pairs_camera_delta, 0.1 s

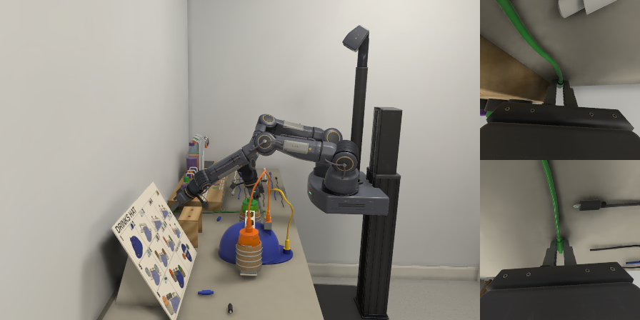R 92 229 1898, 29 93 21, -2 -21 98, 12. L -305 224 1886, -65 62 44, -42 19 -89, 12. Base. Camera 648, 2 -98 -22

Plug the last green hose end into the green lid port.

R: position x=+0 y=-20 z=-5 grip=-12 | L: position x=+0 y=-18 z=-5 rotation rx=-0.1 ry=+0.0 rz=-0.1 grip=-12
